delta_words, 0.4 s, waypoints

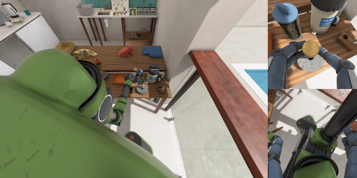R 311 129 -106, 6 100 4, 53 0 -85, 126, tips 0 -75 146, 12 74 147, -12 74 147. L 95 769 603, 31 73 60, 89 0 -46, 20, tips 0 17 145, 12 -19 146, -12 -21 146. Base. Head 40 57. Camera 1722, 0 84 54, 100 0 0

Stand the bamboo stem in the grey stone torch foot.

R near 1 tipaway 0 L right 3 down 7 away 1 tipnear 1 tipleft 2 close 15t500488495i500509497m500512496 B500500500
